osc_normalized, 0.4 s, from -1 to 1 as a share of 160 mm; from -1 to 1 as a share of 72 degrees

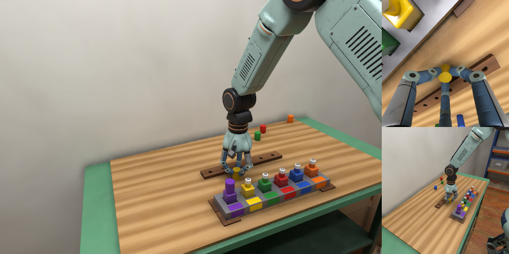R 484 62 898, 1 0 -100, 94 34 1, 20, tips 0 -17 146, 15 8 146, -17 10 145. Base. Camera -115 401 1376, 87 -27 -42, -33 -94 -6

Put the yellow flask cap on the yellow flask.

[-0.005, 0.000, 0.165, -0.003, 0.000, 0.193, 0.92, 0.000, 0.000, 0.000, 0.000, 0.000, 0.000, 0.001, 0.003, 0.007, 0.000, 0.000, 0.000]
